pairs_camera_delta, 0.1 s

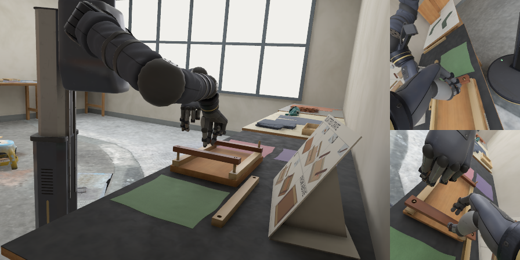R 45 42 1001, -11 97 20, 45 -13 88, 28, tips 15 25 125, 24 69 125, 6 68 125, -10 40 66, -21 40 59. L -34 -9 1082, -8 98 19, 19 -17 97, 0, tips 15 -41 124, 24 -50 125, 6 -50 125, -10 -41 61, -21 -40 55. Base. Camera 1160, 8 -98 -19

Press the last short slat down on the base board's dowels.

R: position x=+14 y=+4 z=-6 rotation rx=+0.2 ry=+0.1 rz=-0.4 grip=-8 thumb thumb_x=+0 thumb_y=+5 thumb_z=+0 index index_x=+0 index_y=-4 index_z=+0 middle middle_x=+0 middle_y=-5 middle_z=+0 ring ring_x=+0 ring_y=+0 ring_z=-1 little little_x=+0 little_y=+0 little_z=+0 | L: position x=+1 y=+8 z=-11 thumb thumb_x=+1 thumb_y=-3 thumb_z=-1 index index_x=-1 index_y=+2 index_z=-1 middle middle_x=+0 middle_y=+2 middle_z=-1 ring ring_x=+0 ring_y=+0 ring_z=+0 little little_x=+1 little_y=+0 little_z=+0 | base forward=+0 left=+0 turn_left=+0.0
